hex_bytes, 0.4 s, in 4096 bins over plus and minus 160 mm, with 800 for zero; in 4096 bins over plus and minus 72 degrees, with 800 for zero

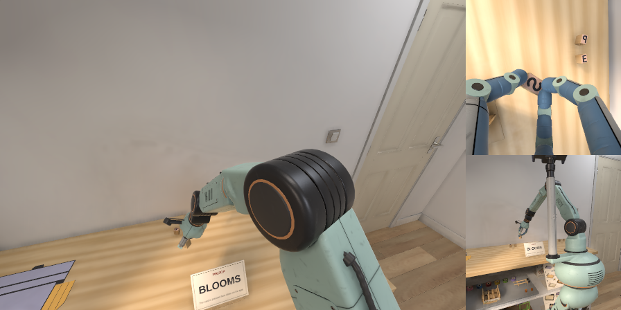R -178 585 441, -38 90 23, 36 -8 93, 15, tips 0 -31 148, 7 2 145, -7 6 146. Base. Camera 1566, 0 45 89, 100 0 0

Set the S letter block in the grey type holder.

35668659584A7EA6A5FEE800800800800800800800800800800800800
